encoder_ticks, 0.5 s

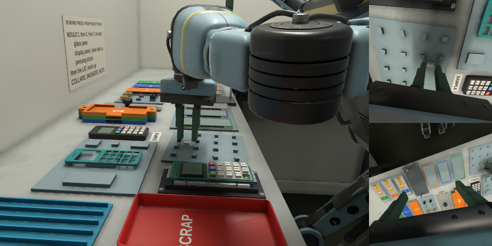R joints 157 34 -89 102 -54 104 -107, 409 -139 321, 0 0 -100, 0 100 0, 110. L joints 108 43 -79 111 84 -96 -28, 479 189 32, 0 0 -100, 100 -7 0, 21. Torso joints 376. Base. Camera 399 785 250, 14 -94 -31, -99 -15 2
3835,2434,1039,3208,1436,3235,832,110,3281,2538,1146,3308,3000,959,1734,21,376,0,0,2048

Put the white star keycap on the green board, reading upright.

3835,2434,1039,3208,1436,3235,832,110,3292,2537,1156,3308,3013,945,1735,21,376,0,0,2048
